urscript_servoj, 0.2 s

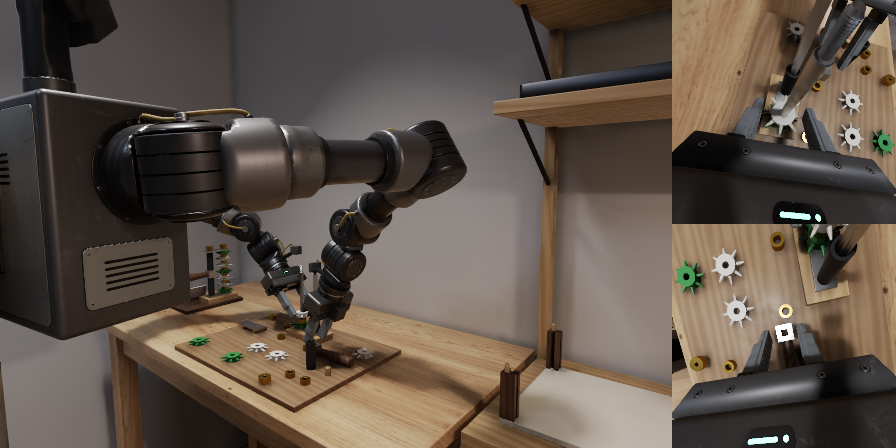R joints 95 28 -125 104 -33 0 -97, 516 -116 58, 7 42 -91, 98 -18 0, 36. L joints 83 13 -109 63 -33 35 -126, 607 -8 77, -13 -70 -70, -98 18 0, 55. Torso joints 802. Base. Camera -258 -667 418, 84 53 -11, 53 -84 -2
servoj([1.6651, 0.4912, -2.1767, 1.8177, -0.5711, 0.0032, -1.6882]) # right
rq_move(172) # right
servoj([1.4494, 0.2275, -1.9085, 1.1007, -0.5812, 0.6044, -2.2040]) # left
rq_move(128) # left
set_torso([0.802])
set_base([0.000, 0.000, 0.0000])

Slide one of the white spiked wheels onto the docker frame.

servoj([1.4435, 0.2221, -1.9136, 1.0941, -0.5791, 0.5991, -2.2065]) # left
rq_move(93) # left
set_base([0.000, 0.000, 0.0003])
